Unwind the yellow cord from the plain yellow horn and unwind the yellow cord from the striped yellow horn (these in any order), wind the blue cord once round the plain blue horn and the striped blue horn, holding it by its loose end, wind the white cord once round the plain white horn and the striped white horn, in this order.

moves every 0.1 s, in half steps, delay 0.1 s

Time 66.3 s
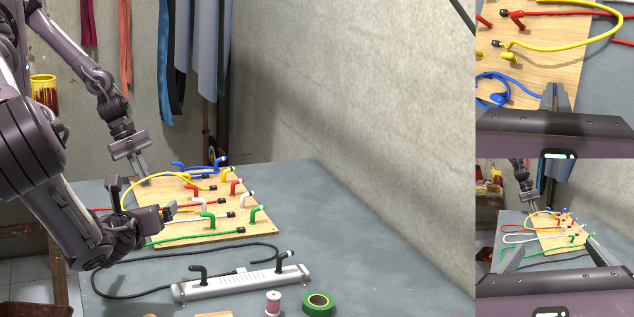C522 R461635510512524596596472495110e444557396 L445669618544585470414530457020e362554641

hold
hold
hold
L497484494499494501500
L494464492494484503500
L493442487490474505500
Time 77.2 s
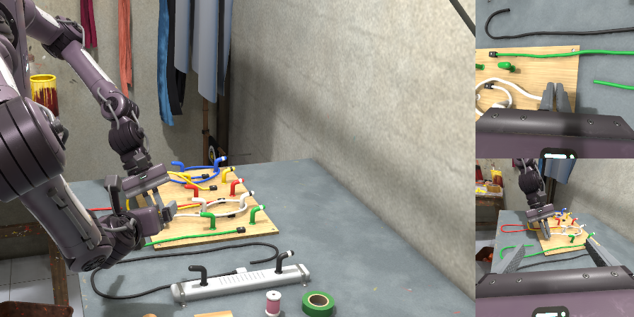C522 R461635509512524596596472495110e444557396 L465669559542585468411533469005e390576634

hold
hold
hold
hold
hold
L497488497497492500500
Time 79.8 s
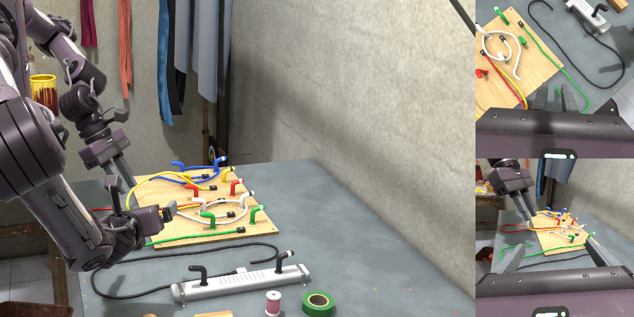C522 R461635509512524596596472495110e444557396 L447643549549586485457509410022e385575635

hold
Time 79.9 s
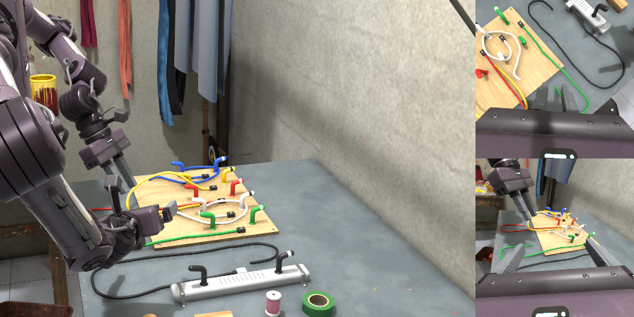C522 R461635509512524596596472495110e444557396 L447643549549586485457509410022e385575635

done
